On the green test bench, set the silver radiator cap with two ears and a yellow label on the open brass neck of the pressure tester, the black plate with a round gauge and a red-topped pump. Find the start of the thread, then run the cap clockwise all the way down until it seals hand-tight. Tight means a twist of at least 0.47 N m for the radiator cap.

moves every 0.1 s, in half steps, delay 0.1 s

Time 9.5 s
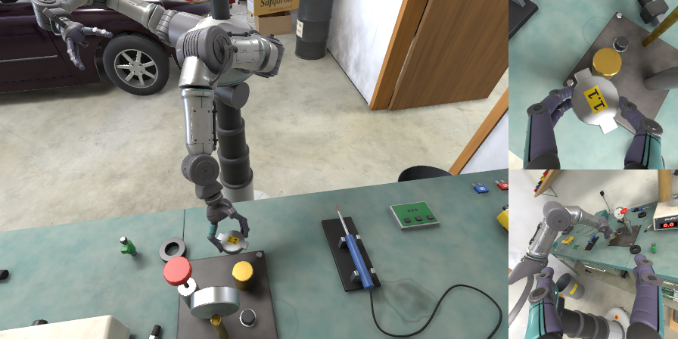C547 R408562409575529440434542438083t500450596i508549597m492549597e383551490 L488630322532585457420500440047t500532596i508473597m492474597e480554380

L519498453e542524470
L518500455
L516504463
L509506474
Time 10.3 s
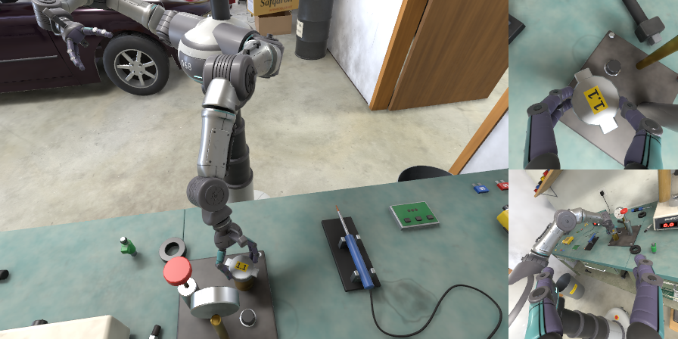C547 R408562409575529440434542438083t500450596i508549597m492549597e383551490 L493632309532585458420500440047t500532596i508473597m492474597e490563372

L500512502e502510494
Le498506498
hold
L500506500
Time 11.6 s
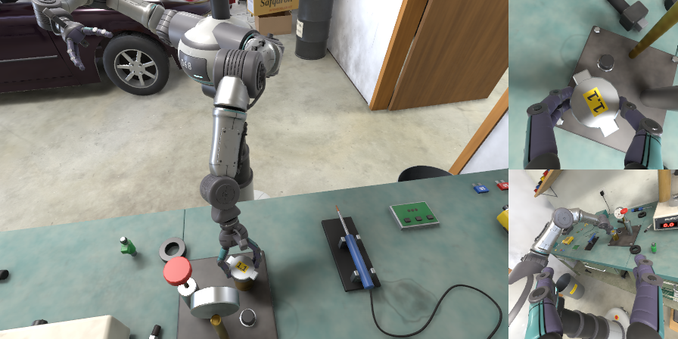C547 R408562409575529440434542438083t500450596i508549597m492549597e383550490 L493633309519585451407500463046t500531596i508474597m492474596e495560371

L502502500500548500500
L502502500500550500500
L502502500500550500500
L502502500500550500500
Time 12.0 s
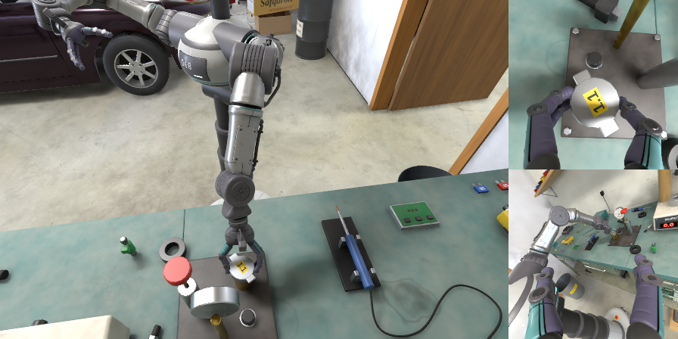C547 R409562409575529440434542438083t500450596i508549597m492549597e383550490 L493633309503585447400500495046t500531596i508474597m492474596e503558371

L502502500500550500500
L502502500500550500500
L502502500500550500500
L502502500500550500500
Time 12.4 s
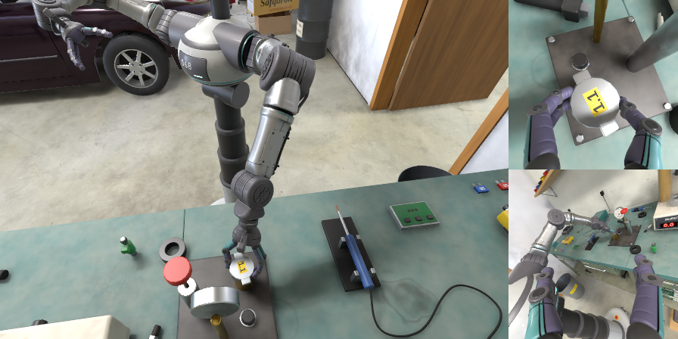C547 R409562409575529440434542438083t500450596i508549597m492549597e383550490 L493633309484585449405500530046t500531596i508474597m492474596e519562370

L502502498500548500500
L502500500500530500500
L502500500500512500500
hold
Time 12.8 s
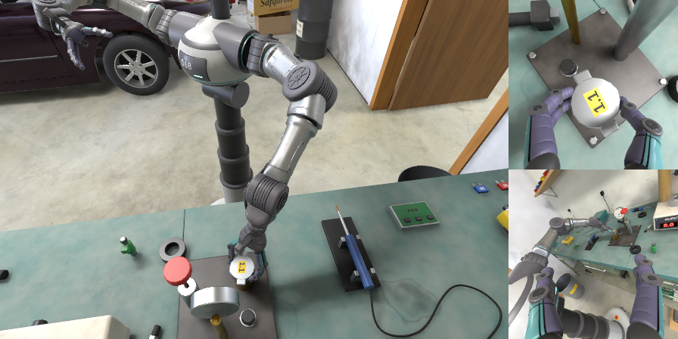C547 R409562409575529440434542438083t500450596i508549597m492549597e383551490 L493633309470585456417500556046t500531596i508474597m492474596e529571371

hold
L500502500t500485498i500510499m500512498
Lt500495500i500503500m500504500
Lt500501500i500499500m500499500
hold
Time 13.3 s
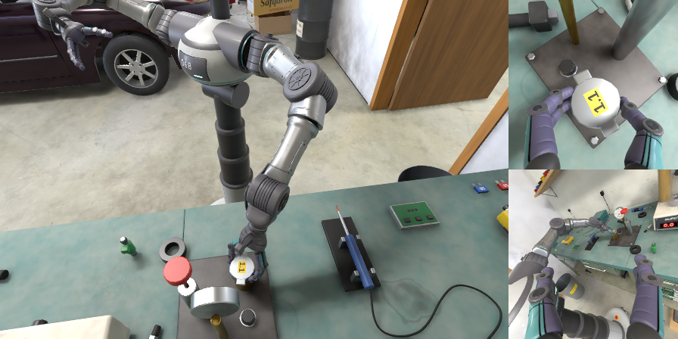C547 R409562409575529440434542438083t500450596i508549597m492549597e383550490 L493633309469585457419500558047t500532596i508474597m492474596e529571371

Li500499500m500499500
Lt500501500i500499500m500499500
Lt500502500i500497500m500497500
Lt500506500i500492500m500492500
Lt500505500i500492500
Lt500502500
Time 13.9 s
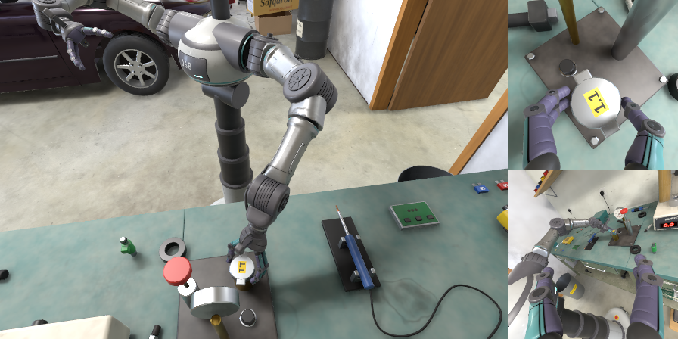C547 R409562409575529440434542438083t500450596i508549597m492549597e383550490 L493633309469585457419500558058t500537596i508468597m492468597e529571371

Lt500499500
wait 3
L500500502500498500500
L498502504498488500500
L496504508494478502500
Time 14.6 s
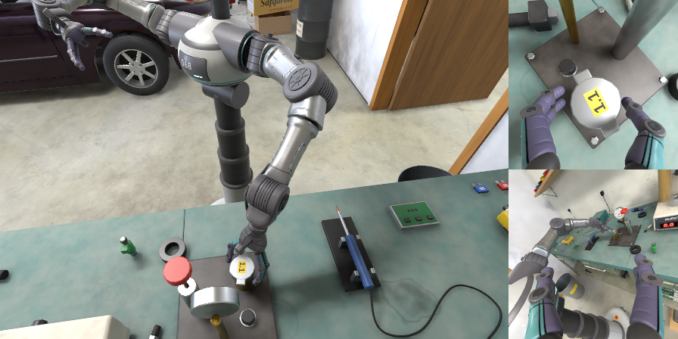C547 R409562409575529440434542438083t500450596i508549597m492549597e383550490 L493633309469585457418500558062t500537596i508464597m492464596e529571371

L496504508492470504500e458454496
L496504506490464505500e412440493
L500502504492460506500e360442498
L502500504490454505500e325468511
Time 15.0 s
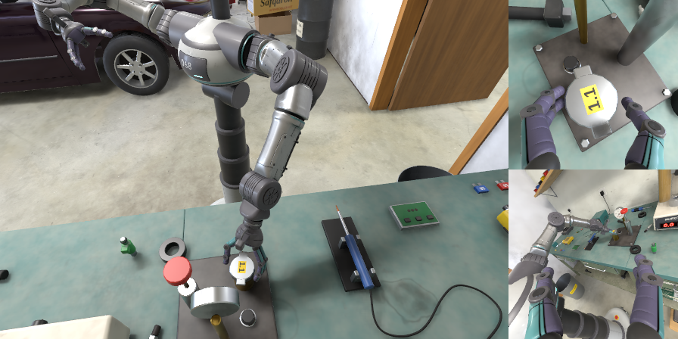C547 R409562409575529440434542438083t500450596i508549597m492549597e383551490 L492635310477581446408501540062t500537596i508464597m492464596e519562370

L502494500484442503500
L500494496478436499500
L498498498478434499500e371552543
L494500500480434497500
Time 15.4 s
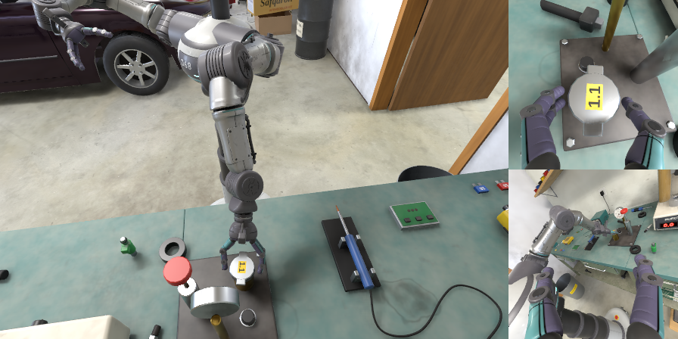C547 R408562409575529440434542438083t500450596i508549597m492549597e383550490 L493634310500575433400501502062t500537596i508464597m492464596e485561375

L492500500480434495500
L494502502484442495500
L494502502488458495500
L498500500492474498500t500495500i500504500m500504500e498512502
